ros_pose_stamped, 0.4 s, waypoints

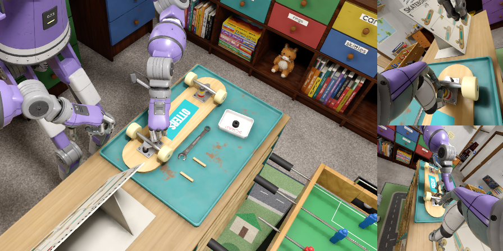R 334 -147 176, 0 -1 -100, 50 87 -1, 74, tips 14 2 124, 24 91 126, 7 92 125, -10 40 66. L 426 22 64, 0 1 -100, -64 77 1, 1, tips 17 -34 106, 18 -58 109, 6 -44 67, -10 -40 59. Base. Camera 827 -477 967, -30 53 -79, 80 59 9
right_pose: {position: {x: 0.3335, y: -0.1474, z: 0.1758}, orientation: {x: -0.257, y: -0.966, z: 0.003, w: 0.000}}
right_gripper: {position: 0.0742}
right_thumb: {thumb_x: 0.0145, thumb_y: 0.0021, thumb_z: 0.1245}
right_index: {index_x: 0.0239, index_y: 0.0909, index_z: 0.1255}
right_middle: {middle_x: 0.0068, middle_y: 0.0916, middle_z: 0.1252}
right_ring: {ring_x: -0.0103, ring_y: 0.0401, ring_z: 0.0655}
left_pose: {position: {x: 0.4257, y: 0.0223, z: 0.0644}, orientation: {x: -0.340, y: 0.941, z: 0.005, w: 0.004}}
left_gripper: {position: 0.0015}
left_thumb: {thumb_x: 0.0172, thumb_y: -0.0341, thumb_z: 0.1063}
left_index: {index_x: 0.0183, index_y: -0.0575, index_z: 0.1085}
left_middle: {middle_x: 0.0062, middle_y: -0.0436, middle_z: 0.0667}
left_ring: {ring_x: -0.0099, ring_y: -0.0403, ring_z: 0.0586}
base: {forward: 0.0000, left: 0.0000, turn_left: 0.000}

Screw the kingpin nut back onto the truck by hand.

right_pose: {position: {x: 0.3340, y: -0.1474, z: 0.1759}, orientation: {x: -0.257, y: -0.966, z: 0.003, w: 0.000}}
right_gripper: {position: 0.0749}
right_index: {index_x: 0.0238, index_y: 0.0911, index_z: 0.1255}
right_middle: {middle_x: 0.0067, middle_y: 0.0917, middle_z: 0.1251}
right_ring: {ring_x: -0.0103, ring_y: 0.0402, ring_z: 0.0652}
left_pose: {position: {x: 0.4261, y: 0.0206, z: 0.0624}, orientation: {x: 0.032, y: 0.999, z: 0.002, w: -0.001}}
left_gripper: {position: 0.0000}
left_thumb: {thumb_x: 0.0201, thumb_y: -0.0531, thumb_z: 0.0951}
left_index: {index_x: 0.0230, index_y: -0.0388, index_z: 0.0960}
left_middle: {middle_x: 0.0062, middle_y: -0.0435, middle_z: 0.0637}
left_ring: {ring_x: -0.0099, ring_y: -0.0410, ring_z: 0.0575}
base: {forward: -0.0002, left: -0.0002, turn_left: 0.000}
